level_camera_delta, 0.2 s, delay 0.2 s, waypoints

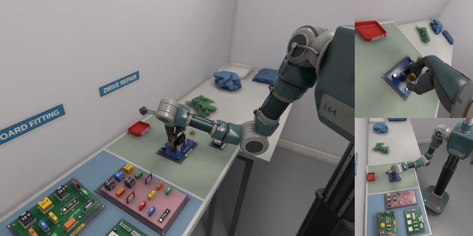R -16 582 770, 1 100 0, 28 0 96, 32, tips 15 23 125, 24 70 125, 6 71 125, -10 40 66, -22 39 60. Base. Camera 681, 0 53 85, 100 -1 0

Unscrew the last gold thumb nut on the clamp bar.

R498498500500499500484t500506500i500492500m501491500r500500500l501500499 B500500500
